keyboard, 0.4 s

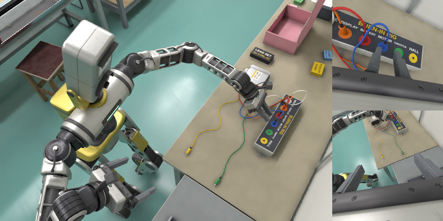R -133 750 267, 61 57 55, 68 -1 -74, 110. L 369 1069 634, 60 66 -45, -50 -12 -85, 27. Base. Camera 1163, -6 84 54, 100 7 0

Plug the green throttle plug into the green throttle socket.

L> a38 r21 s16 k2 q9 j13
